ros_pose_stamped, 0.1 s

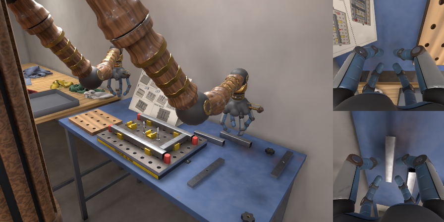R 825 -259 929, 19 -1 -98, -70 70 -14, 59, tips 0 -39 179, 39 0 179, 0 39 178, -39 0 178. L 680 512 974, 0 0 -100, -71 -71 0, 42, tips 0 31 179, 31 0 179, 0 -30 179, -31 0 179. Base. Camera -163 -663 1454, 69 61 -39, 67 -74 1
right_pose: {position: {x: 0.8255, y: -0.2595, z: 0.9289}, orientation: {x: -0.386, y: 0.917, z: -0.041, w: 0.088}}
right_gripper: {position: 0.0587}
right_thumb: {thumb_x: 0.0000, thumb_y: -0.0390, thumb_z: 0.1789}
right_index: {index_x: 0.0394, index_y: 0.0002, index_z: 0.1786}
right_middle: {middle_x: 0.0003, middle_y: 0.0393, middle_z: 0.1784}
right_ring: {ring_x: -0.0393, ring_y: 0.0000, ring_z: 0.1783}
left_pose: {position: {x: 0.6803, y: 0.5118, z: 0.9739}, orientation: {x: 0.924, y: -0.382, z: 0.002, w: 0.001}}
left_gripper: {position: 0.0416}
left_thumb: {thumb_x: 0.0000, thumb_y: 0.0309, thumb_z: 0.1791}
left_index: {index_x: 0.0309, index_y: 0.0001, index_z: 0.1790}
left_middle: {middle_x: -0.0003, middle_y: -0.0303, middle_z: 0.1792}
left_ring: {ring_x: -0.0310, ring_y: -0.0002, ring_z: 0.1787}
base: {forward: 0.0000, left: 0.0000, turn_left: 0.000}

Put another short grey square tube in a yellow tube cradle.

right_pose: {position: {x: 0.8317, y: -0.2588, z: 0.9297}, orientation: {x: -0.387, y: 0.921, z: -0.019, w: 0.034}}
right_gripper: {position: 0.0601}
right_thumb: {thumb_x: 0.0000, thumb_y: -0.0393, thumb_z: 0.1789}
right_index: {index_x: 0.0401, index_y: 0.0002, index_z: 0.1786}
right_middle: {middle_x: 0.0002, middle_y: 0.0399, middle_z: 0.1784}
right_ring: {ring_x: -0.0400, ring_y: 0.0000, ring_z: 0.1783}
left_pose: {position: {x: 0.6809, y: 0.5118, z: 0.9736}, orientation: {x: 0.924, y: -0.382, z: 0.002, w: 0.001}}
left_gripper: {position: 0.0421}
left_thumb: {thumb_x: 0.0000, thumb_y: 0.0310, thumb_z: 0.1791}
left_index: {index_x: 0.0310, index_y: 0.0001, index_z: 0.1790}
left_middle: {middle_x: -0.0003, middle_y: -0.0304, middle_z: 0.1792}
left_ring: {ring_x: -0.0311, ring_y: -0.0002, ring_z: 0.1787}
